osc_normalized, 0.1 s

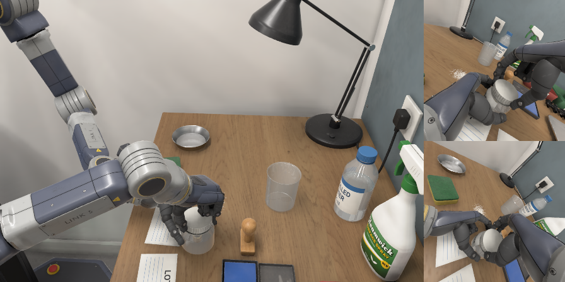R 552 -148 77, 0 0 -100, 68 73 0, 52, tips 15 13 124, 25 80 125, 6 81 125, -10 40 60, -21 40 55. L 548 -144 34, 58 -69 -42, -77 -64 0, 64, tips 16 -7 125, 24 -87 126, 6 -85 125, -10 -43 56, -22 -41 51. Camera 613 -655 654, -5 80 -60, 100 6 0

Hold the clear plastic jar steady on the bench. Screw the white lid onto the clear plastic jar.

[0.000, 0.000, 0.000, 0.002, -0.002, -0.281, 0.22, -0.006, -0.025, 0.019, 0.000, 0.012, 0.006, 0.000, 0.012, 0.006, 0.000, 0.006, -0.009, 0.000, 0.000, 0.000, 0.000, 0.000, 0.000, 0.000, 0.000, 0.000, -0.03, 0.000, 0.000, 0.000, 0.000, 0.000, 0.000, 0.000, 0.000, 0.000, 0.000, 0.000, 0.000, 0.000, 0.000, 0.000]
